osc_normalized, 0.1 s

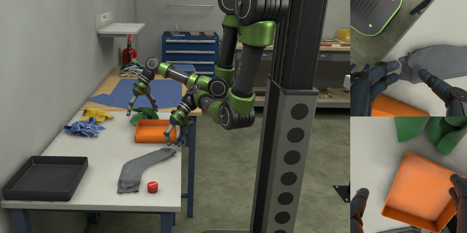R 490 -328 113, 0 1 -100, -86 -50 0, 126, tips 0 -75 145, 12 74 147, -12 74 146. L 328 -100 48, 20 15 -97, 77 58 25, 30, tips 0 24 145, 12 -23 147, -12 -23 147. Base. Camera 319 1194 686, 0 -93 -37, -100 -1 1

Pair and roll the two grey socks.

[0.000, 0.000, 0.000, 0.000, 0.000, 0.000, -1.00, 0.000, 0.000, 0.000, 0.000, 0.000, 0.000, 0.000, 0.000, 0.000, 0.000, -0.005, 0.005, 0.000, 0.000, 0.000, 0.52, 0.000, 0.000, 0.000, 0.000, 0.000, 0.000, 0.000, 0.000, 0.000, 0.000, 0.000, 0.000]
